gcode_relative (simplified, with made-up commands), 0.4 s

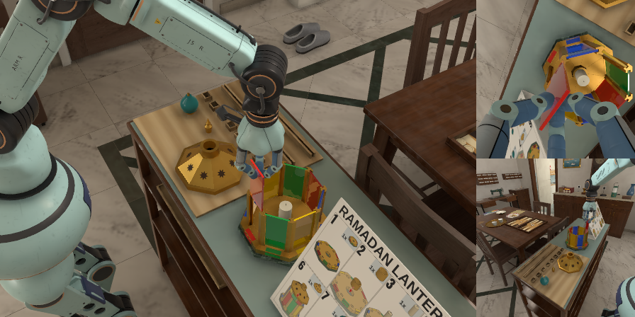R 406 -325 249, -2 0 -100, 100 -5 -2, 1, tips 0 -10 147, 6 5 146, -6 5 146. Base. Camera 29 -915 1052, 33 59 -74, 87 -50 -1

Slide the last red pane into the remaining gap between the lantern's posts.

G91 G1 X-0.2 Y0.1 Z-5.7 A0.0 B0.0 C0.0 S0.0
